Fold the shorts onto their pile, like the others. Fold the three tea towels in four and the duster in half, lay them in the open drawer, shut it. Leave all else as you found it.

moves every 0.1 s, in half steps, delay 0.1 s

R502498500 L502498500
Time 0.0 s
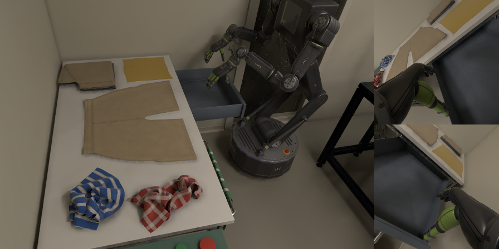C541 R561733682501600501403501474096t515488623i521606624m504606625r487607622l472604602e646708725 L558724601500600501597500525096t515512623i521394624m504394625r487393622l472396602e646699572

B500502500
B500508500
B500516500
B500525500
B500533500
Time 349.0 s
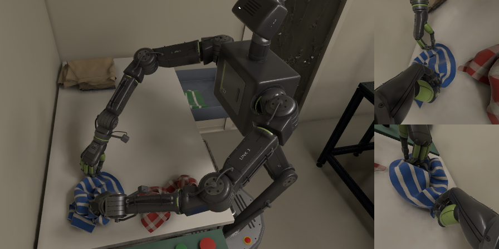C541 R423733440499600498447498415000t516550617i520561623m504560623r487564622l473566609e467649520 L446733394499600502563502423000t517453618i521439623m504440623r487438622l472436609e531663370

R505506507t502512495i500485496r500495500l500495500 Lt502483491i499517495m500507498r500504500l500504500
R507506507t502513494i499484495m500494499r500496500 L508508497t502479489i498519494m500508498
R507506509r500497500l500497500 L509508495
R507508509t503521488i499479492m501492498r500497500l500497500 L509508495t503473484i499522491m500510496r500502500l500502500
R507508507m501492497 L507508495t504472483i500523490m500510496r500502500l500502500
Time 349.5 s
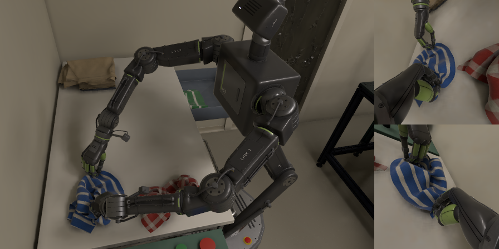C541 R423733441499600498447497415000t517550618i521561625m504558624r487558622l473560609e467649521 L447733394498600502563502423000t516454620i520439625m505441624r487442622l472440609e532663370

R507506507t503525484i498476490m501491496r500498500l500498500 L507508495t504471482i500524490m500511496r500502500l500502500
R507508507t503526483m500491496r500498500l500498500 L509508495r500502500
R507506507i495477490r500498500 Lt503471481i497525489l500502500
Rt504525484m501490496r500498500l500498500 Lt505470481i500526489m501511495r500502500
Ri494478490r500498500
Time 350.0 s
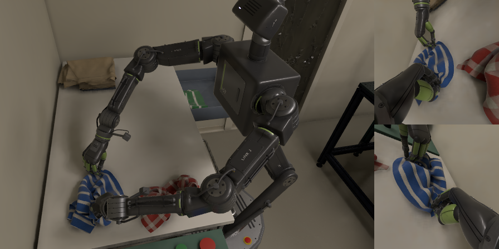C541 R424733442499600498448498415000t516553618i525557625m503555623r487554622l472556609e467648522 L447733393498600502563502423000t516453620i520439625m504443624r487445622l472443609e532663369

Rt505525483i496477489l500498500 L506506499
Ri497476489m501489495r500498500 Li497527489m500512495r500501500l500501500
Rt506526483 Lt503469480
Rl500499500 L504508501r500501500
Ri497475488r500499500 Li499527488r500501500l500501500
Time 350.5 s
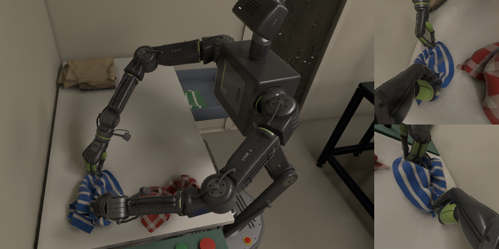C541 R424733442499600498448498415000t515553618i522557625m504556624r487552622l472554610e467648522 L447733393499600502563502423000t517454620i520440626m503444624r487447622l472445609e533663369

Rt505526482m501488494l500499500 Lt504468479r500501500
Lm502511495r500501500l500501500
hold
R503504505 L504506499m501511495
R503498505 L504500499i500528487
R506488503 L506490499
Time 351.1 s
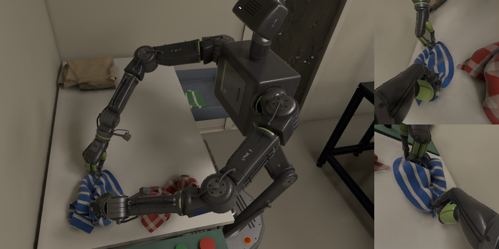C541 R424733442499600498448498415000t515553619i522557625m504556625r487551622l472553610e467648522 L447733393499600502563502423000t517453620i519440626m505445624r487448622l472446609e532663369

R508476501 L508478501t504468479l500501500
R508466501 L508468503r500501500
R510466501t506526481i497474487l500499500 L507466505
R508466501r500499500 L508466503
R508470503 L506466503t503468479
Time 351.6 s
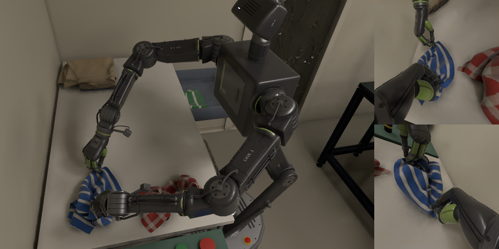C541 R425727442499600498448498415000t515554618i522558626m504557625r487551622l472553610e466643525 L449727393499600501563501423000t518453620i521439626m504446624r487449622l472447609e535660366

R506474501502498500500t506526482m501486493 L506470503
R504478501t506524484 L504478503
R504484501 L504486503m501511495
Li498529487
Lt503468479m501511494
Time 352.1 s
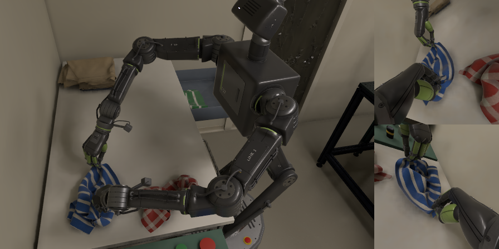C541 R426721442499600499448499414000t515556617i523559626m504558626r487550622l472552609e466640526 L449721393499600501563501423000t518453620i521439626m503446624r487449622l472447609e536657364

Lt503467479r500501500l500501500
Li497530486m502511494
Lt502474483m501507497l500502500
Lr500501500
Lt502475482
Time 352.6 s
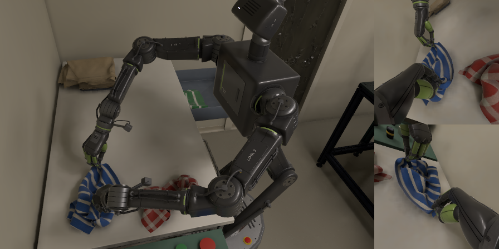C541 R426721442499600499448499414000t515556617i523559626m504558626r487550622l472552609e466640526 L450721393499600501563501423000t519445618i523439627m505450623r487450622l472448609e536657364

Li497532485
L502496502
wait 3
R501488504498504502500 L502488500500492502500
R501476510497510506500e499476508 L500476500499484506500
R500462514497514510500e500468514 L498462500499478510500e519474479
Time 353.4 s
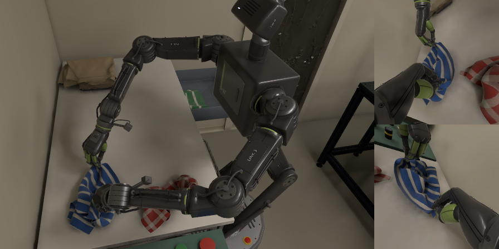C541 R426719442498600498446498416000t515556617i523559626m504558626r487550622l472552609e466639527 L449720393498600501567502425000t518445618i522439627m503450623r487451622l472449609e537656363

R500452516496516512500 L497450504498472514500
R495446518494518513500 L495444503498468514500
R495448519494518511500 L495446505500470514500
R495444519494518511500 L495442507500470514500
R495442519494518513500e504480527 L495440505500470514500
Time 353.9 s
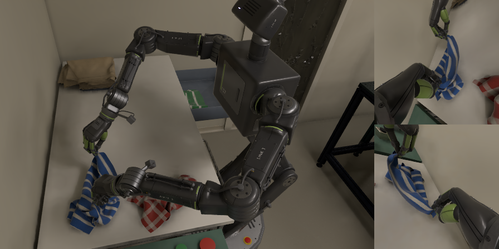C541 R424706446487599495434487426000t515556617i523559626m504558626r487550622l472552609e466633535 L447706393486599497583510445000t518445618i522439627m503450623r487451622l472449609e543648356

R497440520494516515500 L495438505501470518500
R499438522491514517500 L497436508501472520500m502508496
R498436524489512521500 L497434510503476523500
R498434524489512523500 L494432513504478525500
R498432524489512523500 L494432513502478527500m500509495
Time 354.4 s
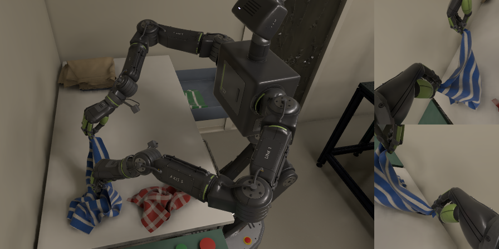C541 R422689452469595490428470437000t515556617i523559626m504558626r487550622l472552609e468629544 L445689394469595493591527468000t519445618i523439627m505449624r487451622l472449609e548643353

R498430524489512521500e508488527 L492430515502478527500e500506500
R498428524489512521500e509484524 L492428515504478527500t502475482
R498426524489512523500e509488524 L493424517504478527500
R497426522489512523500e507492519 L495426518502478527500
R497428520489512523500t506523483e506488513 L495426518502480527500r500501500
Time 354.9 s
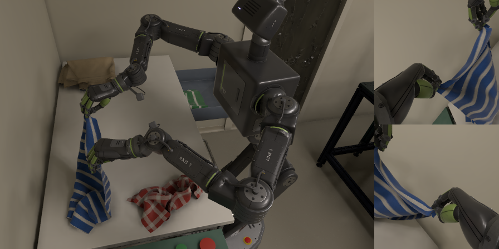C541 R420669458449584484430448450000t515556617i523559626m505558626r487550622l472552609e470626553 L442669398448585488585551488000t519445618i523439627m505449624r487451622l472449609e549645353

R499428518489508521500 L496426514502484525500
R500426516491504519500 L498428512503488523500
R497426518491504519500 L500426512503492523500
R500424516491504519500 L500424512501494522500
R500424514493502519500e508482513 L498424512501494520500e481486507
